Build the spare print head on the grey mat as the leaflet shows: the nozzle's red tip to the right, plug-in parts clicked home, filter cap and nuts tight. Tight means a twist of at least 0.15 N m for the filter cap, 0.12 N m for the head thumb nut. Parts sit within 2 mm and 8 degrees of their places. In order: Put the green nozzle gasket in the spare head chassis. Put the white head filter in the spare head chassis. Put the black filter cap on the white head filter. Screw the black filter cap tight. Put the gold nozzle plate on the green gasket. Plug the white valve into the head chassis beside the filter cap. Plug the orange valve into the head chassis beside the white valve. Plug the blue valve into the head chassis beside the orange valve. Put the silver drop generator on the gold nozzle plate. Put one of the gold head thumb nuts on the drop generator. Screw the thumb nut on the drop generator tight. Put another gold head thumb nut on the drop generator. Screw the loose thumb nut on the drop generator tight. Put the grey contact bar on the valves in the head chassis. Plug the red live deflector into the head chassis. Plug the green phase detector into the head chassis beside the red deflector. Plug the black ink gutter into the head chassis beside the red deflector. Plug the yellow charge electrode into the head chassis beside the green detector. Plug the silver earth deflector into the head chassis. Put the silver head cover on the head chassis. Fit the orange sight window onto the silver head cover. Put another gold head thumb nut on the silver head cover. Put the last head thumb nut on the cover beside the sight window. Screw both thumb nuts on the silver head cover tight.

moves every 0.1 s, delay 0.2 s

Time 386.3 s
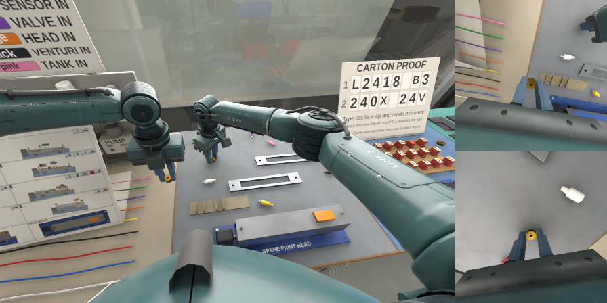C545 R489625366500600500440500420020e546558320 L463598324500600500599500514018e397533290 E492545

R500500500500500500492
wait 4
R500485500
R501468500500497500500
R503460499500481500500
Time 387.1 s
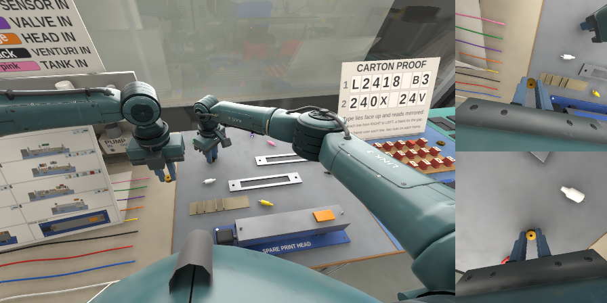C545 R489623365500600500440500420019e547557320 L463598324500600500599500514018e397533290 E492545

R507462495500463500500
R520473488500455500500
R532485480499453500500
R538491476499452500500
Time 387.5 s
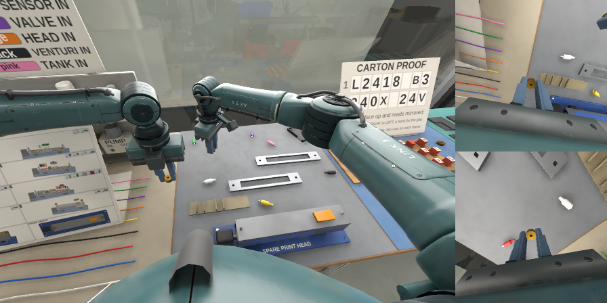C545 R493607363500600501483501401019e556549322 L464598324500600500599500514018e397533290 E492545

R540492475499452500500
R540492475499452499500
R540492475499453499500
R540492475499453500500
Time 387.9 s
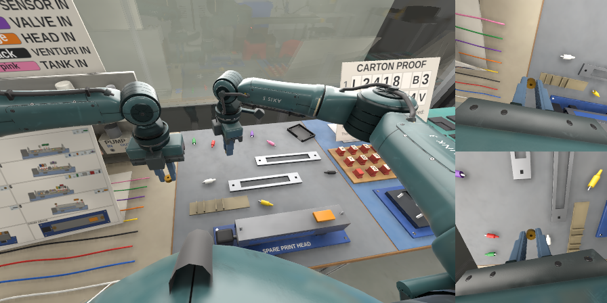C545 R508604353500600501546501411019e578547320 L463598324500600500599500514018e397533290 E492545

R540492475499453500500
R540492475499453499500
R537493476499455499500
R530494481499464500500
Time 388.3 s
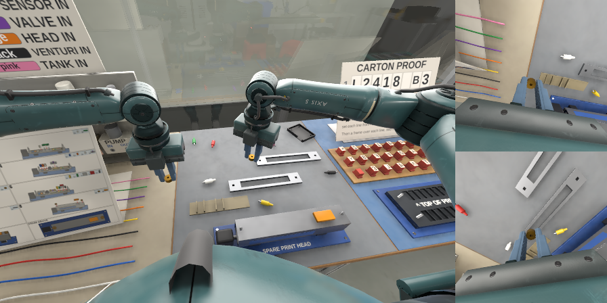C545 R528599341500600501596500473019e597545312 L463598324500600500599500514018e397533290 E492545

R521496487500475500500
R511498494500487500500
hold
R500500500
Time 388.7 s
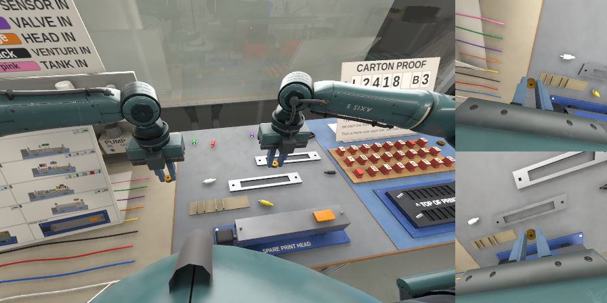C545 R537597335500600501599500512019e607544306 L463597324500600500599500514018e397533290 E492545

hold
hold
B494495500
B484487500
